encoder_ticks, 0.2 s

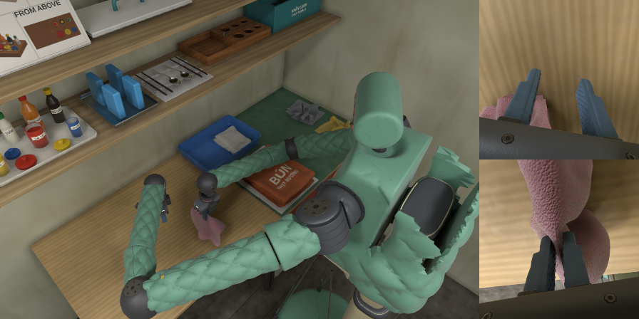R joints 49 10 -74 101 51 -97 85, 606 206 153, 1 10 -100, -8 -99 -10, 10. L joints 63 57 -79 104 72 -81 -70, 738 340 182, 0 -1 -100, 89 -45 1, 39. Torso joints 872. Base. Camera -99 831 1440, 45 -55 -71, -77 -64 0
2609,2160,1207,3196,2630,946,3018,10,2764,2693,1148,3232,2872,1122,1254,39,872,0,0,2048

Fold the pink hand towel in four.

2595,2169,1205,3193,2618,965,3013,6,2764,2693,1148,3232,2872,1122,1254,39,872,0,0,2048
